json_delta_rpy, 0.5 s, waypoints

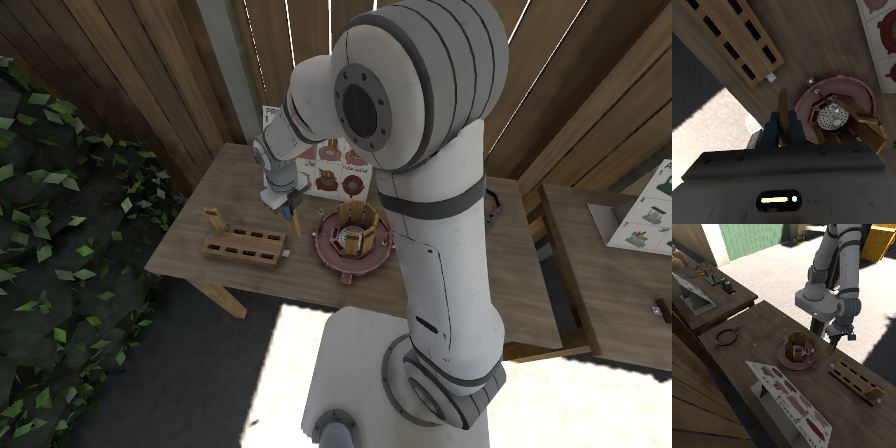R 362 377 219, 0 1 -100, 88 -48 -1, 12. Base. Camera -8 166 784, 54 12 -83, 22 -98 0

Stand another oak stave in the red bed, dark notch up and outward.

{"arm": {"position": {"x": 28.3, "y": -119.3, "z": -19.2}, "rotation": {"roll": -0.5, "pitch": -0.3, "yaw": -13.4}, "grip": 0.00}}
